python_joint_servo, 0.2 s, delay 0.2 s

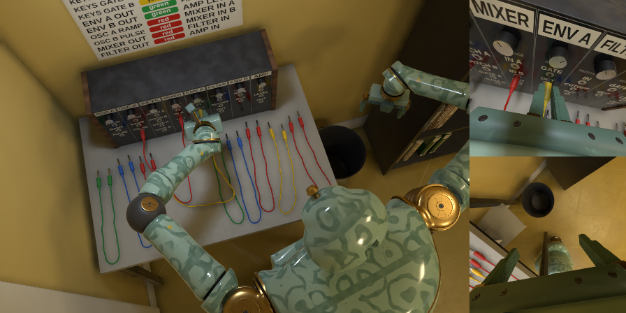R joints 108 77 -118 106 -118 86 -135, 413 -434 925, 0 -1 -100, -66 -75 1, 110. L joints 104 24 -120 89 51 -48 -79, 660 93 978, 74 -19 -64, -23 -97 2, 12. Torso joints 337. Base. Camera 20 225 2227, 34 -12 -93, -46 -89 -6
right.servo_j([1.876, 1.341, -2.059, 1.848, -2.059, 1.507, -2.352])
right.gripper.move(0.110)
left.servo_j([1.812, 0.419, -2.096, 1.557, 0.886, -0.836, -1.384])
left.gripper.move(0.012)
torso.move(0.337)
base.move(0.000, 0.000, 0.000)

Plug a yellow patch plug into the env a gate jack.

right.servo_j([1.873, 1.333, -2.059, 1.836, -2.053, 1.504, -2.356])
left.servo_j([1.791, 0.341, -2.101, 1.388, 0.940, -0.756, -1.474])
left.gripper.move(0.000)
